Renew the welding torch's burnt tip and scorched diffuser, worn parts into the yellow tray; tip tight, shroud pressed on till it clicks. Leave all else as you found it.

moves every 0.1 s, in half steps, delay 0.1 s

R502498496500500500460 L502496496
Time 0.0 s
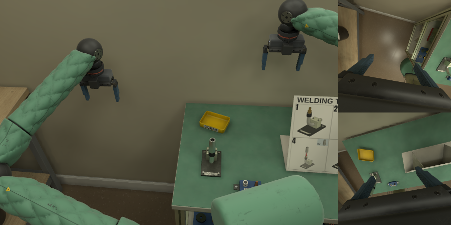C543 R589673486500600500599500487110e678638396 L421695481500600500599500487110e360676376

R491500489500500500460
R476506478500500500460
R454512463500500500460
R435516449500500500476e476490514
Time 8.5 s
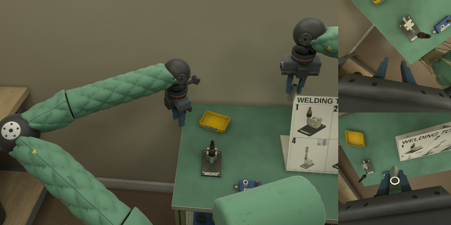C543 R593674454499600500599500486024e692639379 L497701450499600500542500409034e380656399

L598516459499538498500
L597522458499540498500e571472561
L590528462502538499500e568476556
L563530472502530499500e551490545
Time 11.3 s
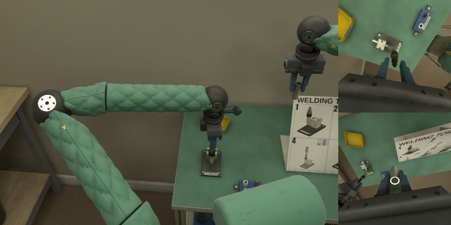C543 R595673454500600500599500487024e694639378 L524720439500600500501500400019e401651419

hold
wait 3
L501496497500460500500
L501496497500418500500e511472488
L501496497500402500500
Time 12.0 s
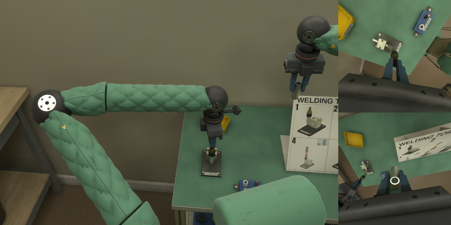C543 R595673455500600500599500487024e694639378 L524720439500600500521500402011e401648417

L501496497500402500500e517462482
L501496497500400500500
L501496497501400502500e520458480
L501496497500398500500e523456477
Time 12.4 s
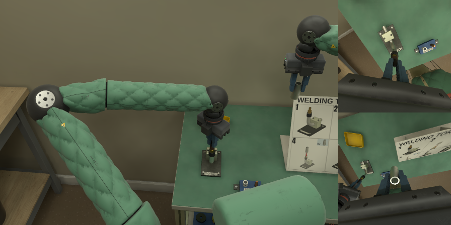C543 R595673454500600500599500487024e694639378 L524720439500600500581500441011e404639412

L501496497500398500500
L499496498500400500500e525456476
L499496498500402500500
L499496498501402502500
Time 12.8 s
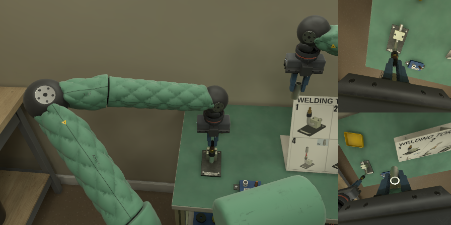C543 R595673454500600500599500487024e694639379 L524720439500600500599500511011e408629405

L499496498500404500500e517482493
L499496498500404500500e509498503
L499496498500404500500e507502507
L499496498500402500500
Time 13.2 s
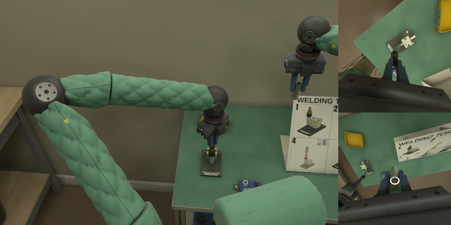C543 R595673454500600500599500487024e694639379 L524720439500600500575500566011e409627403

L499496498500404500500
L499496498501432502500
L498496497501472502500
hold
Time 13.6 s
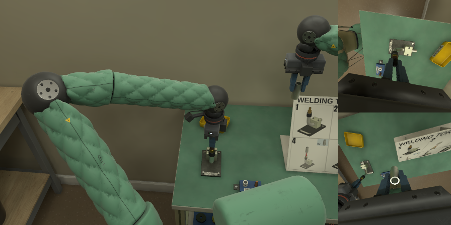C543 R595673454500600500599500487024e694639379 L524720439500600500519500598011e413621398

L498496497500500500500
L498496497500500500510
hold
hold
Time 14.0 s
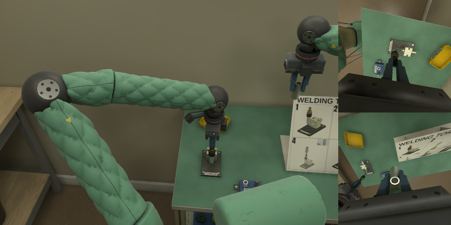C543 R595673454500600500599500487024e694639378 L524720439500600500517500598021e413621398

hold
L500498500500504500500
L500498500500538500500e497520524
L501498497500578500500
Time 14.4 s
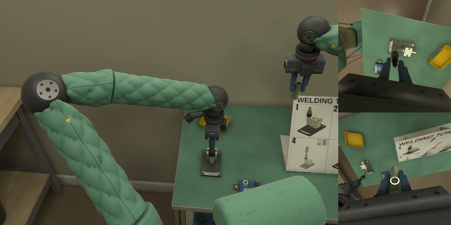C543 R595673454500600500599500487024e694639379 L524720439500600500521500598021e412622399

L498498497500602500500e475556550
L497498499500608500500
L499498498500610500500e480558547
L501498497500608500500
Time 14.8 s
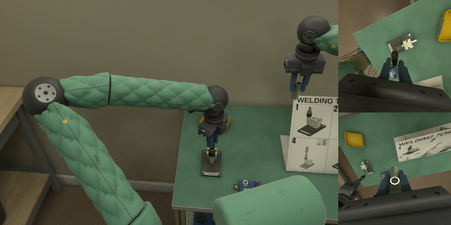C543 R595673455500600500599500487024e694639379 L524720439500600500576500565021e407631406

L501498497500608500500e486552540
L501498497500608500500
L501498497500606500500e491546537
L499498498500608500500
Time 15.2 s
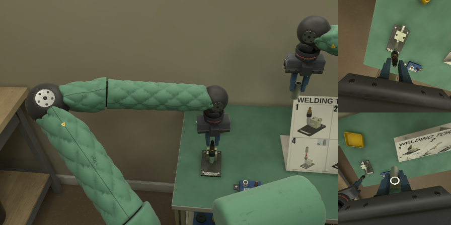C543 R595673454500600500599500487024e694639378 L524720439500600500600500492021e403642413

L499498498500608500500e495546532
L501500497500610500500
L501498497500610500500e498542530
L501498497500608500500
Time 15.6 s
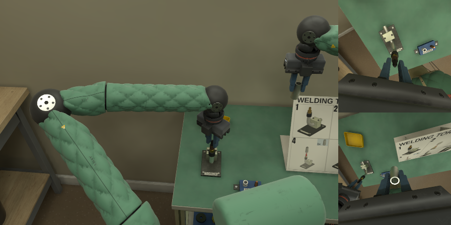C543 R595673454500600500599500487024e694639378 L524720439500600500555500417021e400653420

L501498497501608502500e500540529
L499498498501608502500
L501498497500606500500e501538523
L501498497500606500500
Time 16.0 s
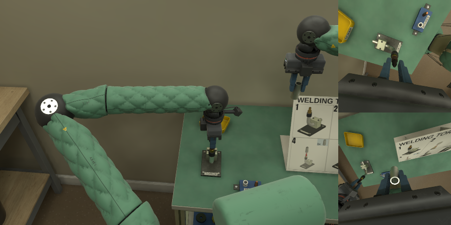C543 R595673454500600500599500487024e694639378 L524720439500600500479500402021e399661424

L501498497500610500500e502538525
L499498498500608500500
L501498497500608500500e503536522
L501498497500610500500
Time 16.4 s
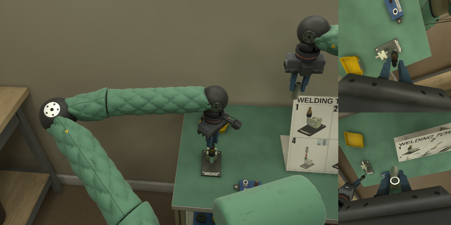C543 R595673454500600500599500487024e694639378 L524720439500600500421500439021e399666428

L501496497500608500500e504536521
L499498498500606500500
L501498497500608500500e506536520
L501498497500608500500
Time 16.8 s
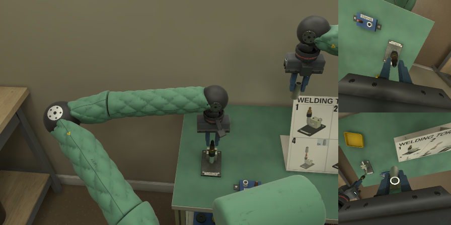C543 R595673454500600500599500487024e694639378 L524720439500600500403500524021e399675432

L501498497500606500500e505534518
L499498498500604500500
L501498497500572500500
L501498497500530500500
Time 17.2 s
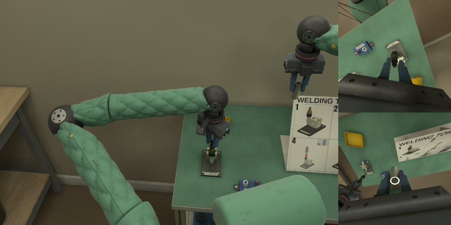C543 R595673454500600500599500487024e694639378 L524720439500600500447500585021e400682435

hold
L501496497500500500479
hold
hold
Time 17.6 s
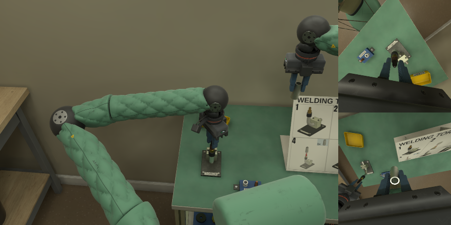C543 R595673454500600500599500487024e694639378 L524720439500600500452500588014e400682435

hold
L501498497502496499500e502498499
L501498497502462499500e501488494
L501498497500420500500
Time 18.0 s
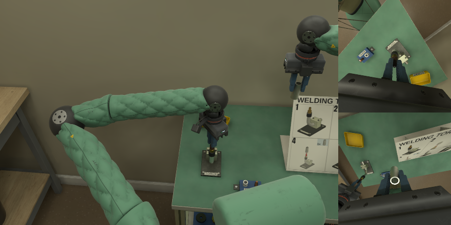C543 R595673454500600500599500487024e694639378 L524720439500600500443500582011e400680434

L501498497500394500500e501476490
L501498497500390500500
L501498497500390500500e501470487
L499498498500388500500
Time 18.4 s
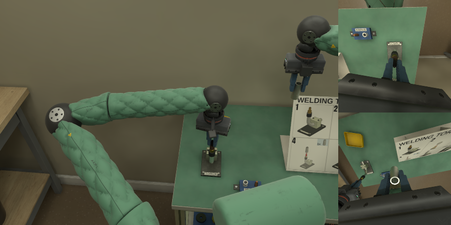C543 R595673454500600500599500487024e694639378 L524720439500600500402500517011e399674431

L499498498500388500500e503468486
L499496498500388500500
L499496498500390500500e504470488
L499496498500388500500
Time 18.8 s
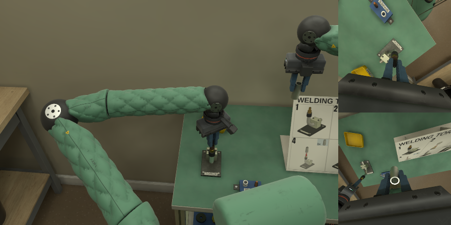C543 R595673454500600500599500487024e694639378 L524720439500600500415500448011e399668428

L499496498500388500500e507466486
L499496498500386500500
L499496498500388500500e507468486
L498496497500386500500e508464483
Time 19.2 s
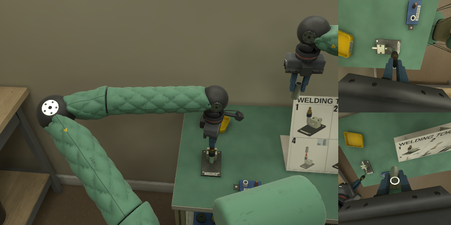C543 R595673454500600500599500487024e694639378 L524720439500600500480500402011e399661425

L498496497500388500500
L498496497498390501500e511464483
L498496497498388501500
L498496497500388500500e514460481
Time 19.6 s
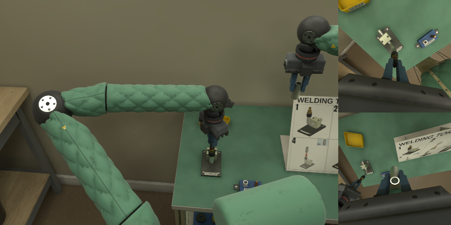C543 R595673455500600500599500487024e694639378 L524720439500600500558500419011e400653420

L498496497500390500500
L499496496500390500500e517458479
L499496496500388500500
L499496496498390501500e522454476
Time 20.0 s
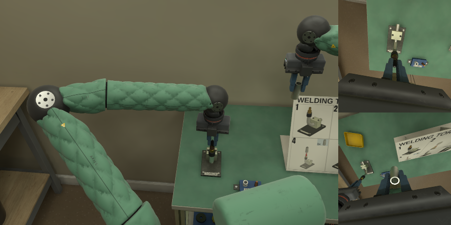C543 R595673454500600500599500487024e694639378 L524720439500600500599500488011e402643414

L499496496500388500500
L499496496500390500500e527450472
L499496496500388500500
L499496496500388500500e535446470
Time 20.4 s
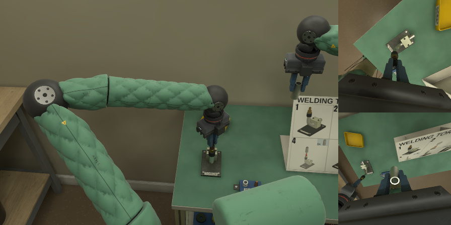C543 R595673454500600500599500487024e694639378 L524720439500600500570500571011e407630405

L499496496500388500500
L501496497500394500500e543444464
L501496497500424500500
L501496497500468500500
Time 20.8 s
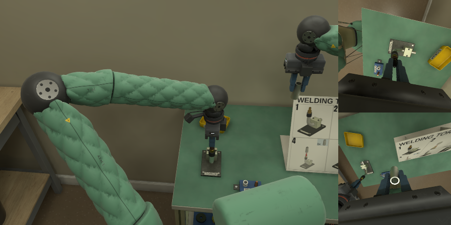C543 R595673454500600500599500487024e693639379 L524720439500600500505500600011e414619396

hold
hold
L501496497500500500510
hold
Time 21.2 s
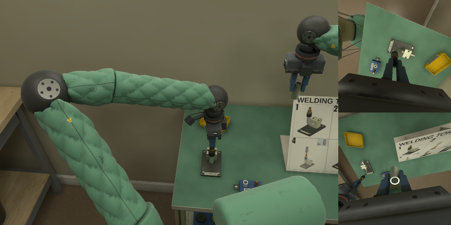C543 R595673455500600500599500487024e693639379 L524720439500600500502500600011e414619396

hold
hold
L499498498500504500500
L499498498500538500500
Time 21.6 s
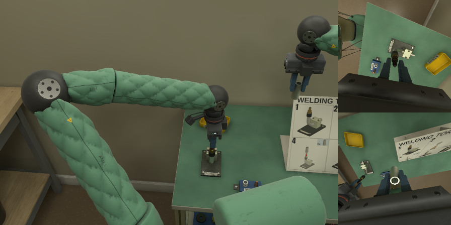C543 R595673454500600500599500487024e694639378 L524720439500600500502500600021e414619396

L499498498500580500500e478548546
L499498498500606500500
L499498498500610500500e475560553
L499500498500608500500
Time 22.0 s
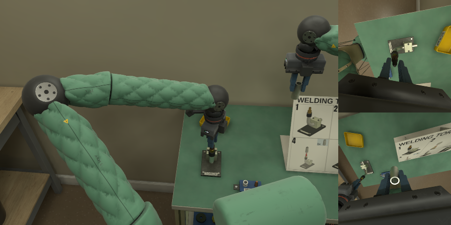C543 R595673455500600500599500487024e694639379 L524720439500600500566500575021e408629405

L501498497500610500500e481554544
L499498496500614500500
L501496497500612500500e486552540
L501498497498610501500
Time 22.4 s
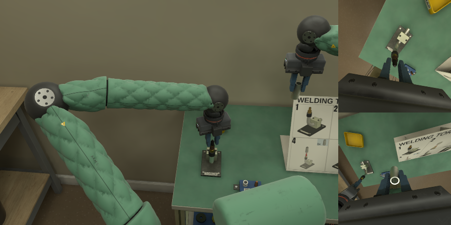C543 R595673454500600500599500487024e694639378 L524720439500600500599500513021e404638410

L499498498500610500500e493548536
L499500498500610500500
L501498497500612500500e495546532
L501498497500612500500
